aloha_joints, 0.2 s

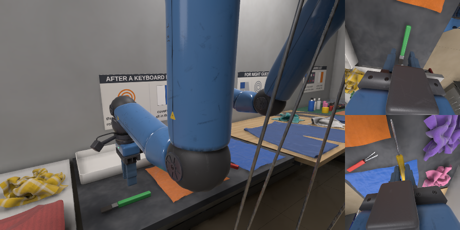R joints -2 19 87 -1 -98 -88, 576 -198 130, 13 0 -99, 99 1 13, 16. L joints 4 -6 110 0 -103 -94, 402 236 85, 2 0 -100, -100 1 -2, 36. Torso joints 767. Base. Camera -127 381 388, 84 -50 -20, -51 -86 -4
[0.063, -0.098, 1.916, 0.001, -1.800, -1.647, 0.39, -0.040, 0.326, 1.526, -0.009, -1.719, -1.544, 0.17, 0.767, 0.000, 0.000, 0.000]

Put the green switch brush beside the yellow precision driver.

[0.063, -0.105, 1.873, 0.001, -1.758, -1.656, 0.39, -0.029, 0.243, 1.609, 0.001, -1.763, -1.544, 0.14, 0.767, 0.000, 0.000, 0.000]
